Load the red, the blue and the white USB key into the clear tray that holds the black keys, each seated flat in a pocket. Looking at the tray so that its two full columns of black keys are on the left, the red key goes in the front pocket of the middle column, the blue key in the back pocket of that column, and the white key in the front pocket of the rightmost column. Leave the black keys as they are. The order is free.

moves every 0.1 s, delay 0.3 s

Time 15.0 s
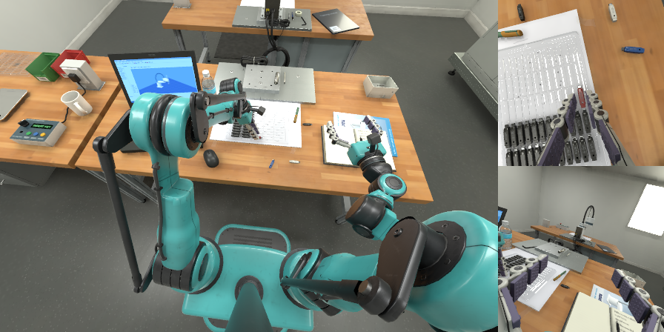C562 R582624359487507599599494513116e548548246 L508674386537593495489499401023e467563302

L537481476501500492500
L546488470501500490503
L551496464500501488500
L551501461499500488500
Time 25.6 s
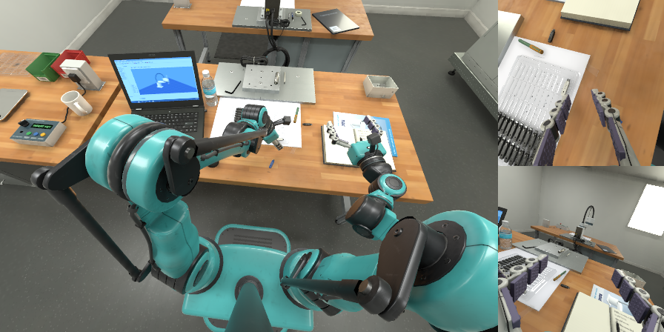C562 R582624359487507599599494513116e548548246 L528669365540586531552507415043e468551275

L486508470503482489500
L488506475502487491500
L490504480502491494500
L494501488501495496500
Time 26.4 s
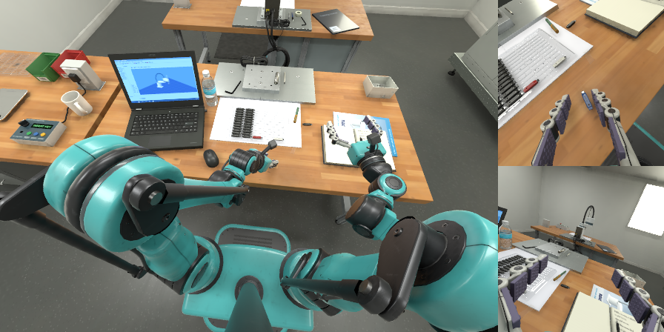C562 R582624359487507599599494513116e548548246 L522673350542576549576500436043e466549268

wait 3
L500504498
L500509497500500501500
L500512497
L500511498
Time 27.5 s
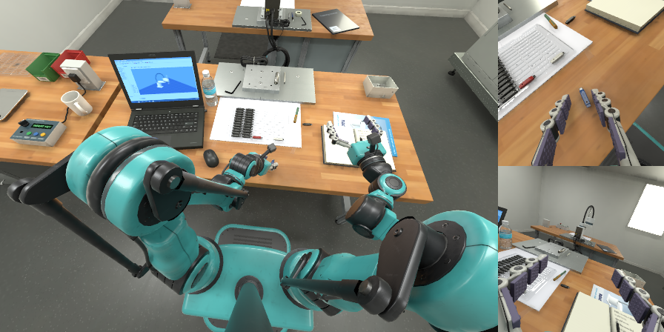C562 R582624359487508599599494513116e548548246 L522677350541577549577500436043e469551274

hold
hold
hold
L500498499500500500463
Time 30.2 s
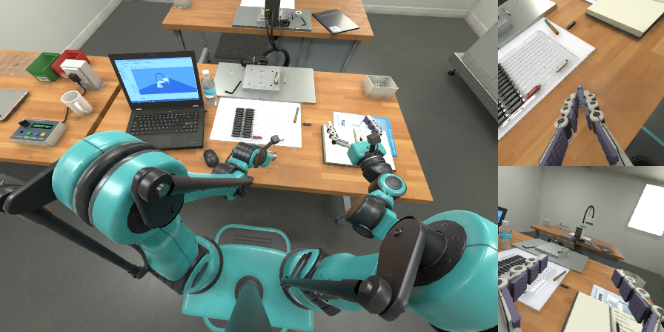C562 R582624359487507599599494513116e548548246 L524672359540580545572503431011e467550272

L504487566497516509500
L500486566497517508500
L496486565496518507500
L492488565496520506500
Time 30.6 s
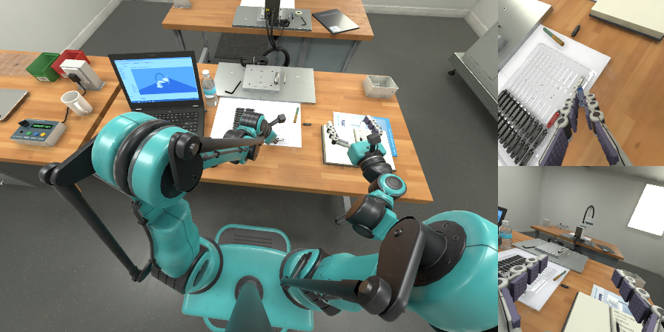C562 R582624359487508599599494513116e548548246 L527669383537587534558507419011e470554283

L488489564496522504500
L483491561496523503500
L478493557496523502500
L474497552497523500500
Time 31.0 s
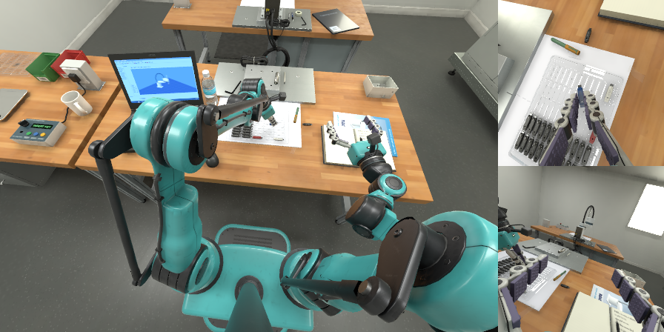C562 R582624359487508599599494513116e548548246 L526665402537590522540506408011e472562299

L471500546498523499500
L471502538498522498500
L473503530499520497500
L477503521499515497500
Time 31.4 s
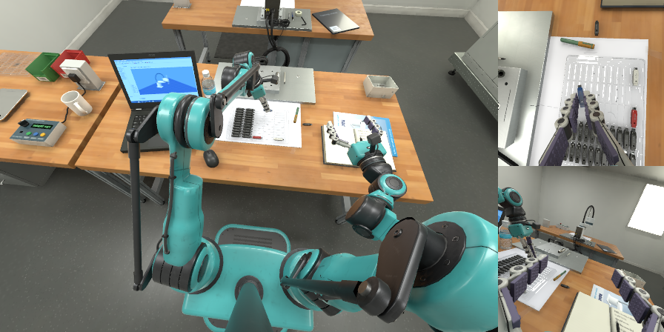C562 R582624359487508599599494513116e547547246 L517665421540592506510502401011e471575316

L482503513500511497500
L489501506
L495500502500503499500
hold
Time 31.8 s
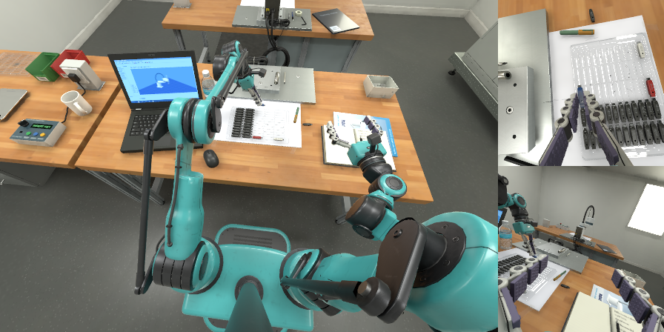C562 R582624359487508599599494513116e548547245 L510666428543590498494501400011e468587326

hold
hold
hold
hold
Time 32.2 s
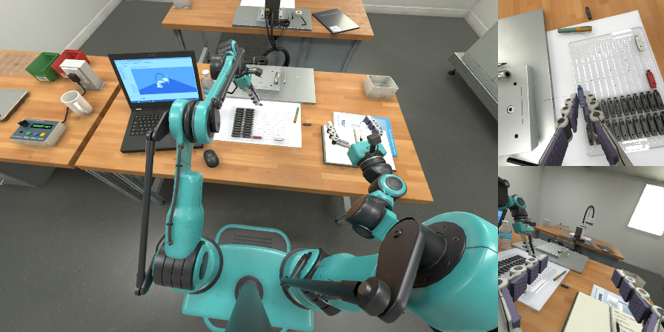C562 R582624359487507599599494513116e548548246 L509666429543590497491500400011e467589327

hold
L502506499500500502500
L505513499500501504500
L507518499500501504500
L507517499500500504500
L505514499
L504510498
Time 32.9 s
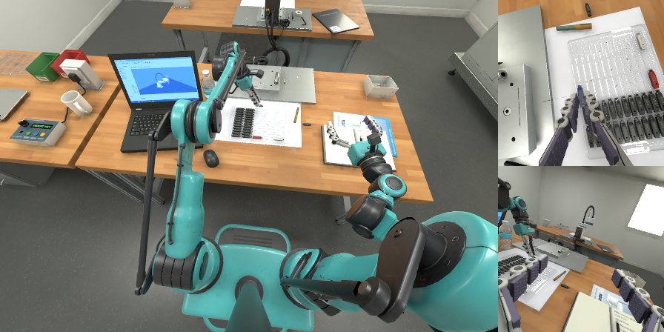C562 R582624359487508599599494513116e547547245 L511671429540591496491500400011e468590328

L502506498
L501504499
L501502499
hold
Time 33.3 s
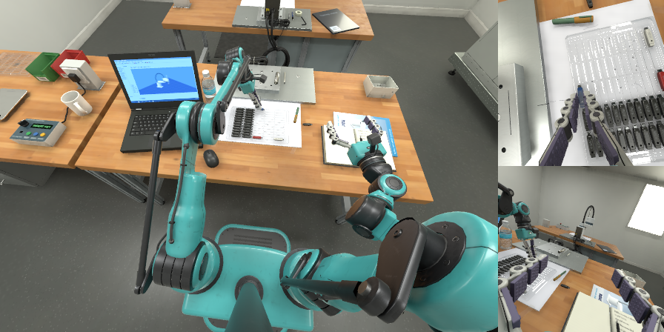C562 R582624359487507599599494513116e548547245 L512675429539592497491500400011e470592328

hold
hold
L499498499500500500510
L499498499500500500509
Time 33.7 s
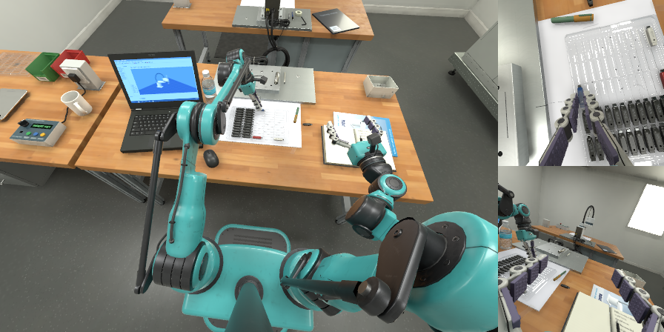C562 R582624359487507599599494513116e548547245 L512675429539592496491500400011e470592329

hold
hold
hold
hold
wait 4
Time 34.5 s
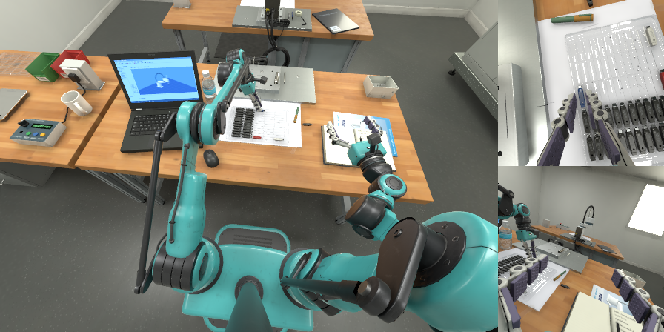C562 R582624359487507599599494513116e548547246 L512675429539592496491500400020e470592329

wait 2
L500489499500500500506
L500479498500499500516
L499467494501497499500
L498460488502493497512
L495458476503488495500
L493460465504483493512
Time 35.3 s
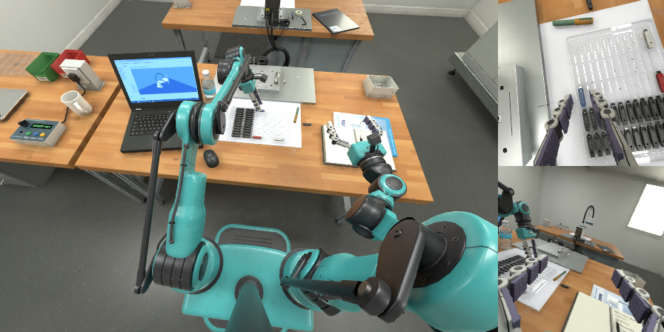C562 R582624359487507599599494513116e548548245 L512670428539592497492500400036e470590327

L491466453504481491500
L490472445503480490510
L489478440503480490500
L488483438502481491509
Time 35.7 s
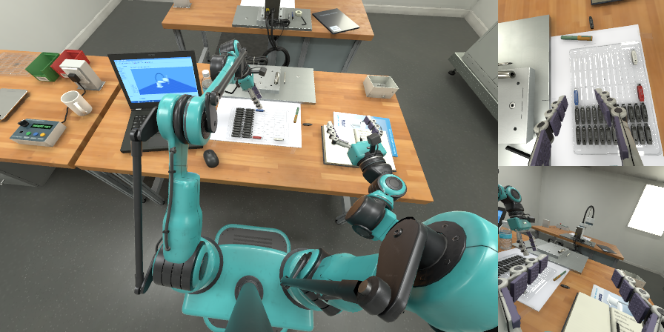C562 R582624359487507599599494513116e548548246 L511658419545589507509504400057e466572313

L488487436502482491500
L489491435501484491508
L489495435501485491500
L490498436501486491506
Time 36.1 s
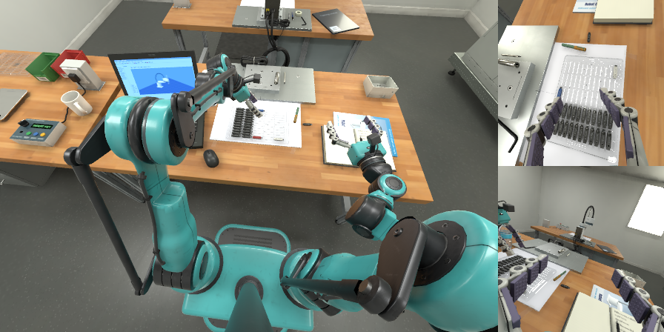C562 R582624359487507599599494513116e548548246 L507651397552583523534505406077e462556291

L490500441501487492500
L491501447500489493500
L493502459500491495500
L495502470500494496500
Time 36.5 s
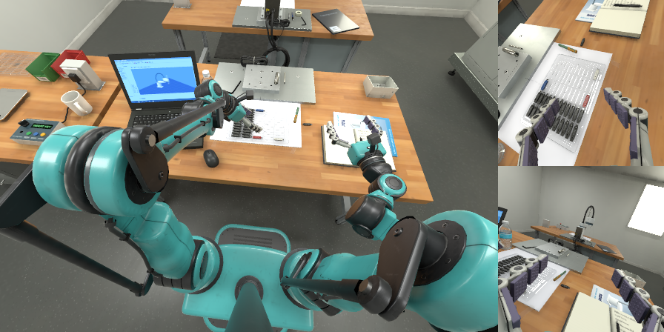C562 R582624359487507599599494513116e548548246 L503651377555577533549502413088e459549270

L498501482
L499499491500499499503
hold
hold
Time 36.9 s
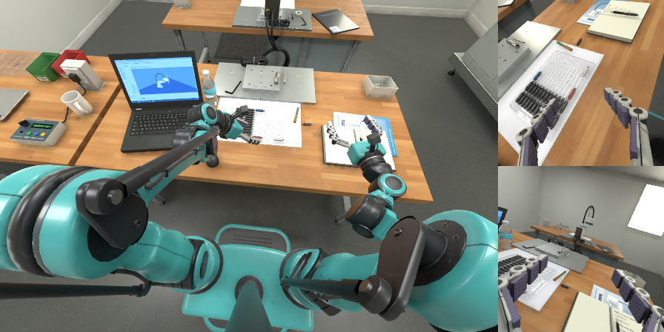C562 R582624359487507599599494513116e548548246 L502652368556574537555500417088e458548260

hold
hold
L499499499
hold
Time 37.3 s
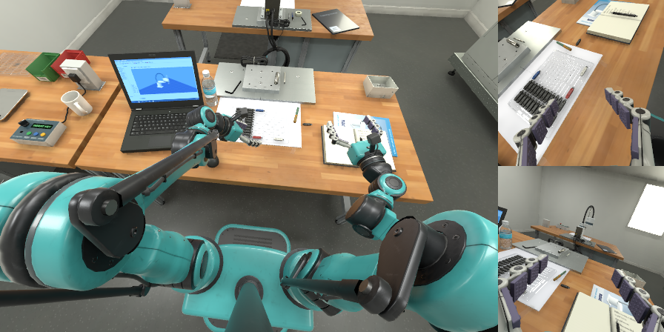C562 R582624359487507599599494513116e548548246 L502652367556574537555500417091e458548259

hold
hold
hold
hold
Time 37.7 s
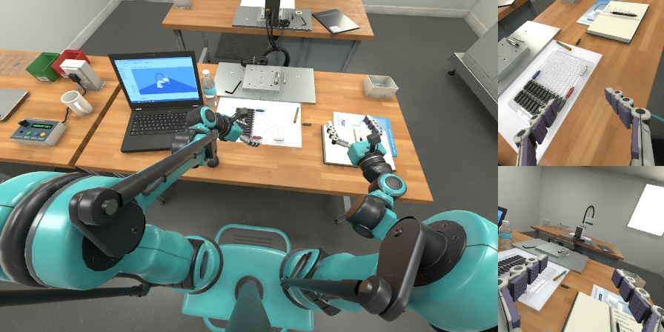C562 R582624359487507599599494513116e548548246 L502652367556574537555500417091e458548259

hold
hold
hold
hold
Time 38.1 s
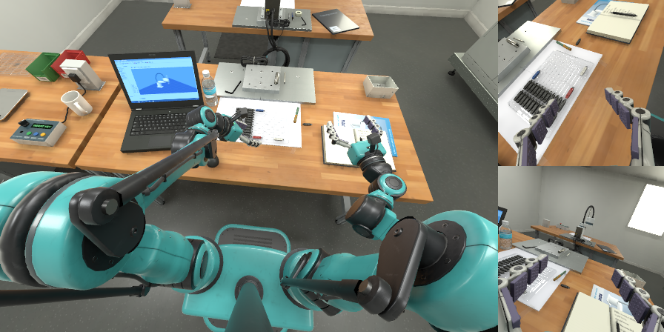C562 R582624359487507599599494513116e548548246 L502652367556574537555500417091e458548259

done
